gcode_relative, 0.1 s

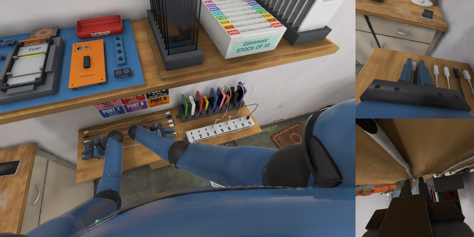R 482 -99 21, 0 -83 -55, 100 1 0, 23. L 483 383 21, 0 87 -50, 100 0 0, 19. Base. Camera 97 -18 839, 50 -14 -86, -27 -96 0

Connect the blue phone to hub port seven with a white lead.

T1 G91 G1 X-0.3 Y0.2 Z-0.7
T2 G91 G1 X-0.1 Y0.2 Z-0.9
